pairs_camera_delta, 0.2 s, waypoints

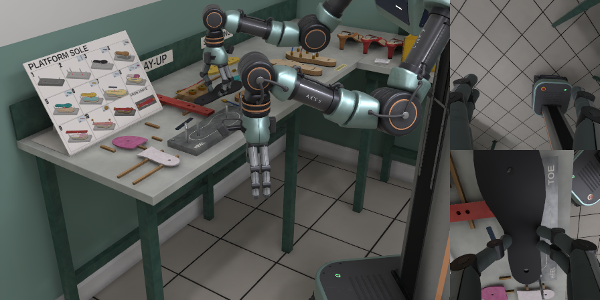R -27 -197 1777, 3 89 45, 77 27 -58, 35, tips 0 -27 145, 12 25 147, -12 24 147. L 67 52 1204, 2 88 47, -11 -46 88, 126, tips 0 75 145, 12 -74 147, -12 -74 147. Base. Camera 1584, -2 -88 -47

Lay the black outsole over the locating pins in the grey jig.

R: position x=-11 y=+24 z=-42 rotation rx=+0.6 ry=+0.7 rz=-0.2 grip=-15 thumb thumb_x=+0 thumb_y=+18 thumb_z=-6 index index_x=+0 index_y=-15 index_z=-4 middle middle_x=+0 middle_y=-13 middle_z=-4 | L: position x=+0 y=+0 z=+0
